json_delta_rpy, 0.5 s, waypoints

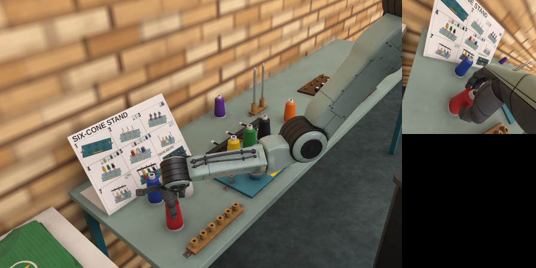R 314 570 904, 3 -1 -100, 98 -21 3, 53, tips 20 20 148, 31 92 150, 8 92 150, -14 48 80. Base. Camera -510 750 1667, 81 -29 -52, -37 -93 -7

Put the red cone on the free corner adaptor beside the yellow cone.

{"arm": {"position": {"x": -0.1, "y": -0.8, "z": 1.0}, "rotation": {"roll": 0.0, "pitch": -0.5, "yaw": 0.6}, "grip": 0.33, "thumb": {"thumb_x": 0.1, "thumb_y": 6.9, "thumb_z": 0.0}, "index": {"index_x": 0.0, "index_y": -9.7, "index_z": 0.0}, "middle": {"middle_x": 0.0, "middle_y": -8.0, "middle_z": 0.0}, "ring": {"ring_x": 0.0, "ring_y": -0.1, "ring_z": 0.3}}, "base": {"forward": -0.1, "left": 0.0, "turn_left": 0.0}}
